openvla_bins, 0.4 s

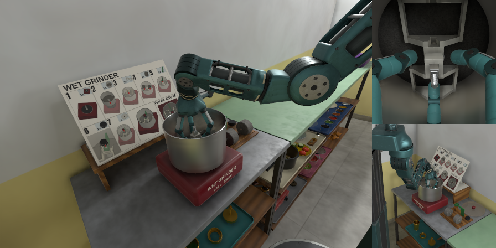R 29 36 613, 14 86 49, 16 46 -87, 52, tips 0 -34 152, 30 17 152, -30 17 152. Base. Camera 514, -12 -86 -49

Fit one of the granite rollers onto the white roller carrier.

127 86 109 138 122 145 166 128 114 128 140 135 128 116 135 128 128 128 128
